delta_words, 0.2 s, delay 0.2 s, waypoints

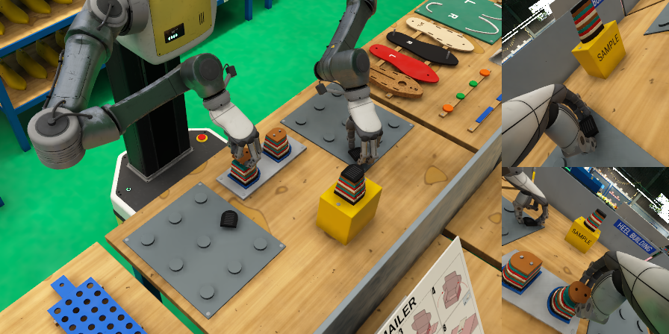R -19 940 900, 0 100 0, 72 0 -69, 36, tips 14 24 134, 26 76 135, 7 75 135, -12 47 60. L 282 1012 979, 0 100 0, -42 0 91, 43, tips 14 -22 134, 25 -81 135, 7 -81 135, -11 -43 71. Base. Camera 1837, 0 74 67, 100 0 0

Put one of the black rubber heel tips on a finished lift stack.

R down 7 tipaway 0 close 14t500520495i499491498m500491497r500500500 L right 0 tipaway 0 close 22t501496500i500508500m500506500r500500500 B500500500
